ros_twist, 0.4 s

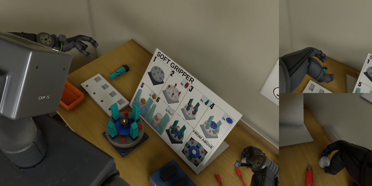R 584 -373 18, 3 11 -99, 97 23 6, 23, tips -5 22 101, 21 54 105, 8 61 106, -9 36 47, -18 35 43. L 565 340 240, 34 -75 -57, -91 -41 0, 47, tips 13 -10 104, 20 -69 106, 5 -69 105, -8 -34 55, -18 -33 50. Base. Camera -18 -283 998, 52 35 -78, 56 -83 0

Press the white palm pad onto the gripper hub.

right_twist: {linear: {x: 0.003, y: -0.010, z: 0.042}, angular: {x: -0.25, y: 0.08, z: 0.07}}
right_gripper: {position: 0.047}
right_thumb: {thumb_x: 0.037, thumb_y: -0.028, thumb_z: 0.008}
right_index: {index_x: -0.002, index_y: 0.036, index_z: 0.003}
right_middle: {middle_x: -0.005, middle_y: 0.016, middle_z: -0.002}
right_ring: {ring_x: 0.001, ring_y: -0.005, ring_z: 0.011}
right_little: {little_x: 0.000, little_y: -0.004, little_z: 0.011}
left_twist: {linear: {x: 0.000, y: 0.000, z: 0.000}, angular: {x: 0.00, y: 0.00, z: 0.00}}
left_gripper: {position: 0.046}
left_thumb: {thumb_x: 0.000, thumb_y: 0.000, thumb_z: 0.000}
left_index: {index_x: 0.000, index_y: 0.000, index_z: 0.000}
left_middle: {middle_x: 0.000, middle_y: 0.000, middle_z: 0.000}
left_ring: {ring_x: 0.000, ring_y: 0.000, ring_z: 0.000}
left_little: {little_x: 0.000, little_y: 0.000, little_z: 0.000}
cmd_vel: {linear: {x: 0.000, y: 0.000}, angular: {z: 0.000}}
